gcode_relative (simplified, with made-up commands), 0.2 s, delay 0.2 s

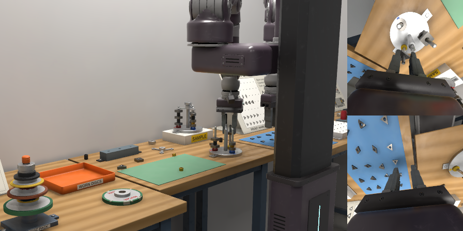R 203 -361 90, 0 0 -100, 0 100 0, 32. L 266 -174 82, 0 0 -100, 87 50 0, 26. Base. Camera -811 1201 446, 70 -70 -17, -71 -71 0

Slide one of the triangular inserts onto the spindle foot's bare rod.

T2 G91 G1 X-0.1 Y0.1 Z-10.9 A0.0 B0.0 C0.0 S0.1
